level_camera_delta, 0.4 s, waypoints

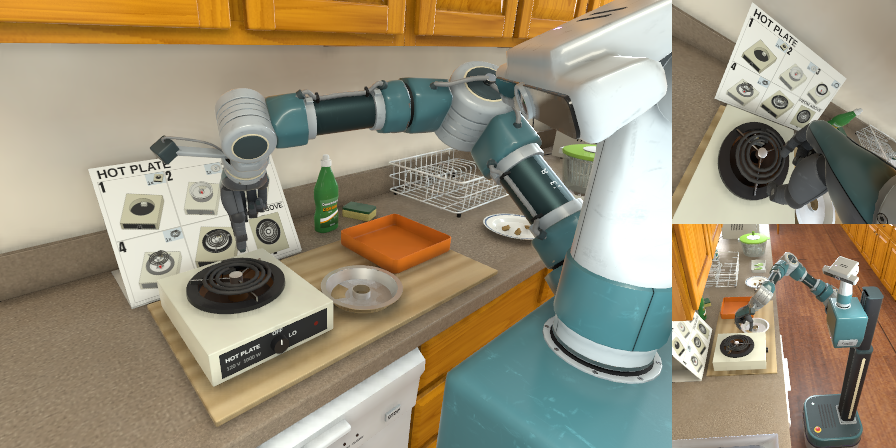R -162 286 612, 1 100 -1, -33 1 95, 27, tips 15 16 125, 15 71 125, 7 44 75, -10 40 66, -21 39 59. Base. Camera 493, 0 40 92, 100 0 0

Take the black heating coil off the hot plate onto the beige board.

R472547541501520500477t500515498i501489497m500500499r500500499l500501500 B500500500
